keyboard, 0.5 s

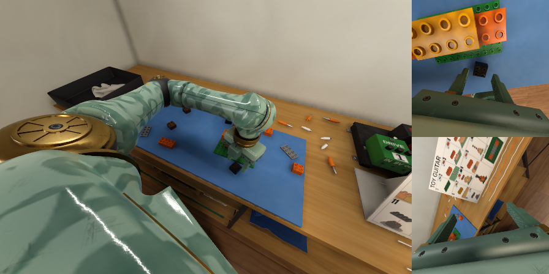R 457 167 -170, 34 74 57, 27 51 -82, 110. L 106 405 239, 1 100 -1, 65 -1 -76, 51. Base. Head 47 49. Camera 465, 0 75 66, 100 0 0

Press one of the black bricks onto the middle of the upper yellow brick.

L> f28 s1
